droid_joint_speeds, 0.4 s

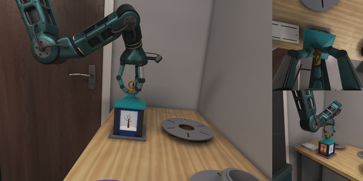R joints 20 12 110 39 -103 125, 450 -62 169, 0 0 -100, -62 -78 0, 22, tips 0 -19 151, 17 10 152, -17 10 151. Torso joints 833. Base. Camera 302 -603 275, 29 94 -19, 96 -28 7

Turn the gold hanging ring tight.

[-0.26, -0.21, 0.29, -1.01, 0.64, 1.49, 0.95, 0.000, -0.024, 0.010, 0.034, 0.019, 0.018, -0.032, 0.019, 0.016, 0.000, 0.000, 0.000, 0.000]
